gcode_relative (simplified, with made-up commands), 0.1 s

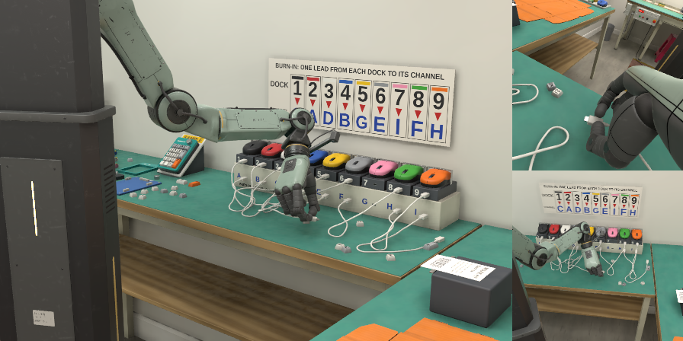R 250 -481 38, -10 -34 -94, -95 32 -2, 0, tips 22 43 128, 26 70 131, 8 54 76, -13 52 67. Base. Camera -1298 -671 552, 95 20 -24, 21 -98 0

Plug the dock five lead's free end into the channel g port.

G91 G1 X2.8 Y-2.4 Z8.7 A0.2 B0.2 C4.0 S0.0
